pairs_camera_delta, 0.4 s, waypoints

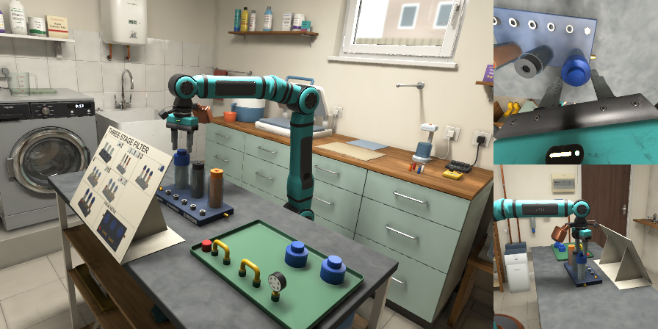R -240 -61 1184, -7 95 31, -90 -20 39, 54. Base. Camera 1378, 7 -95 -31

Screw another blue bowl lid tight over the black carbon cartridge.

position x=+46 y=-7 z=-51 rotation rx=+1.7 ry=-20.6 rz=-6.9 | base forward=+0 left=+0 turn_left=+0.0
